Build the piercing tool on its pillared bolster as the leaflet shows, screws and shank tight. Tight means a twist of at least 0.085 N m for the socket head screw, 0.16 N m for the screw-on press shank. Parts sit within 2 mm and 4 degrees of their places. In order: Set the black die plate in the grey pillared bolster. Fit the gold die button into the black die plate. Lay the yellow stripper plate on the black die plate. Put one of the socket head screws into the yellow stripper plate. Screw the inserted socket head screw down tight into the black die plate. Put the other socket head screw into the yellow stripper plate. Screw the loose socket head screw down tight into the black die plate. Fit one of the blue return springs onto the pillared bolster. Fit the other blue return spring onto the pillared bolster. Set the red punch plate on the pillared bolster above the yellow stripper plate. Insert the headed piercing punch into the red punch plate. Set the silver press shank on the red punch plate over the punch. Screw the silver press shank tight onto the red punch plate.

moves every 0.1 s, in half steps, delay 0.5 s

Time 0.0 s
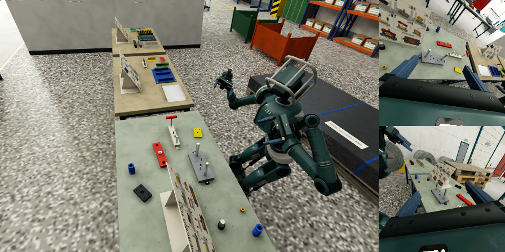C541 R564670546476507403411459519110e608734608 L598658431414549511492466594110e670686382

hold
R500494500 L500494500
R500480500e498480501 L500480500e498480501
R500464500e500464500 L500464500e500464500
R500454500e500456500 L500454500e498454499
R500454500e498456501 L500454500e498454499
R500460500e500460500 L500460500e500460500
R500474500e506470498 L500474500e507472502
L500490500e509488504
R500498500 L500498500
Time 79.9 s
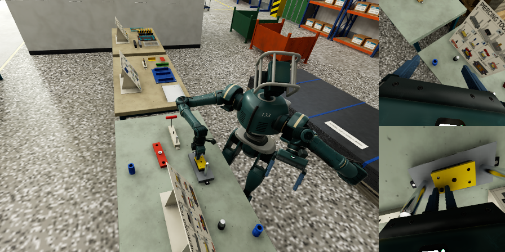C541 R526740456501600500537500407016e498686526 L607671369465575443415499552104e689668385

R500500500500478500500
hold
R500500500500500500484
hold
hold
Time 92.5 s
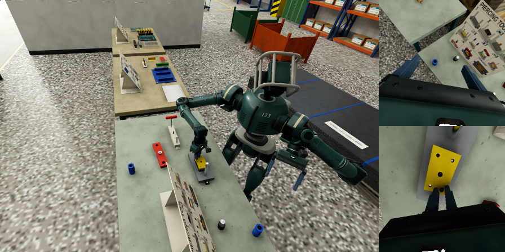C541 R526740456500600500451500413016e499688526 L607671369465575443415499552104e689668385

R500500500500480500500
hold
R500500500500500500484
hold
hold
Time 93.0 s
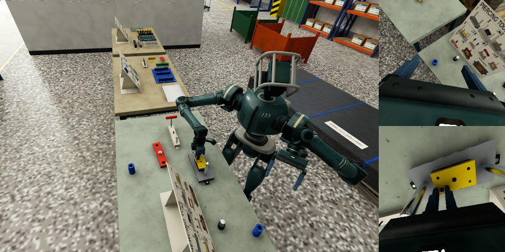C541 R526740456500600500537500407016e498686525 L607671369465575443415499552104e689668385

hold
hold
hold
R500500500500540500500
R500500500500580500500e500500500
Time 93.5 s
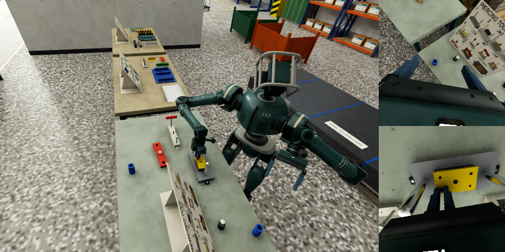C541 R526740456500600500540500408009e498686526 L607671369465575443415499552104e689668385

R500500500500592500500
R500500500500592500500
R500500500498592501500
R500500500498594501500
R500500500500594500500
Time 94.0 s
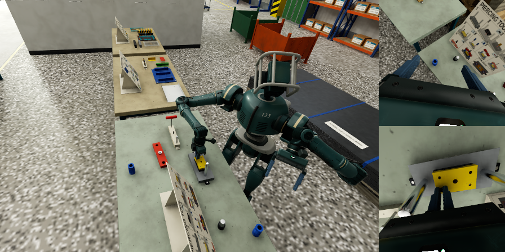C541 R526740456500600500529500404008e498687525 L607671369465575443415499552104e689668385

R500500500500592500500
R500500500498592501500
R500500500498592501500
R500500500499594498500
R500500500499586498500e501502502
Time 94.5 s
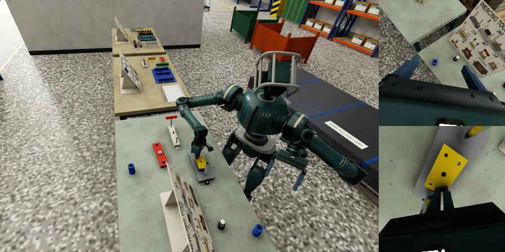C541 R526741457500600500437500422008e499689526 L607671369465575443415499552104e689668385

R500500500500552500500
R500500500500518500500
hold
hold
R500498500500530500500
